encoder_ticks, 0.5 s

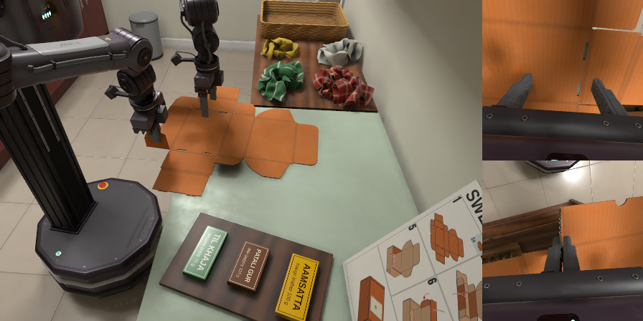R joints 87 45 -104 115 -66 -5 159, 402 -112 49, 0 19 -98, 0 98 19, 2. L joints 94 19 -111 85 -71 5 156, 502 70 52, 0 1 -100, 1 100 1, 85. Torso joints 734. Base. Camera 753 -792 641, -12 72 -68, 98 18 1
3040,2556,866,3357,1297,1993,3852,2,3120,2260,786,3020,1238,2107,3827,85,734,0,0,2048

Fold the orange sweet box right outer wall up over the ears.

3051,2565,875,3366,1283,2005,3856,22,3066,2244,769,2978,1278,2080,3804,85,734,0,0,2048
